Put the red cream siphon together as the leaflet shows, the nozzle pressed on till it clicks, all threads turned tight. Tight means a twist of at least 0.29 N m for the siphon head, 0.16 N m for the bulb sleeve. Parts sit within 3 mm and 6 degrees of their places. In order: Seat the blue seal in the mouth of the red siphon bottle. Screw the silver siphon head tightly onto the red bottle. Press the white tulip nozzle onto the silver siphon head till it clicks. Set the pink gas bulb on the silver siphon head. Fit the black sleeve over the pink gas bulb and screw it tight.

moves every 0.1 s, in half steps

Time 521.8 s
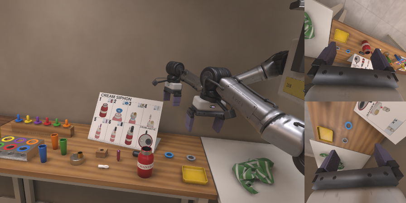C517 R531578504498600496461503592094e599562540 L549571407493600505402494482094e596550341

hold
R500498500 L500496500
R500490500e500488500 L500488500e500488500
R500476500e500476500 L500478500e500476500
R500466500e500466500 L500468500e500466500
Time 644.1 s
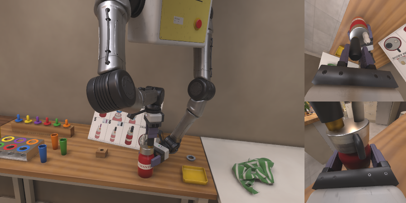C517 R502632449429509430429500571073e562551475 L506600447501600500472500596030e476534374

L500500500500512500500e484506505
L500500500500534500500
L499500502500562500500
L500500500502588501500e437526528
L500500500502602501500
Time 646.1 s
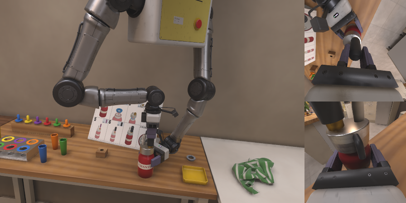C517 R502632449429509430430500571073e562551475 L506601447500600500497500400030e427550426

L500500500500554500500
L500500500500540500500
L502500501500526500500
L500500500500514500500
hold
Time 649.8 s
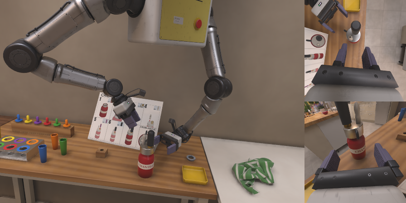C517 R518623465429509430430500571094e580547474 L488589449557582495479509403042e391520424

done
